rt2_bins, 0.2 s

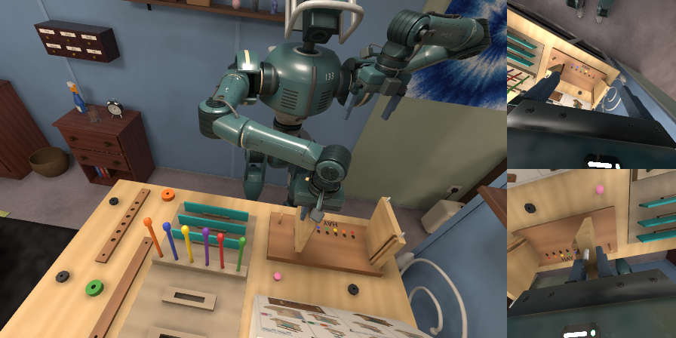R 520 -77 207, -7 2 -100, -24 -97 0, 18. L 341 91 415, 0 0 -100, 0 100 0, 110. Base. Camera 858 -318 719, -71 15 -69, 13 99 9

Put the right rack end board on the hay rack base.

0 127 134 121 128 128 128 254 128 128 128 128 128 128 0 128 128 128
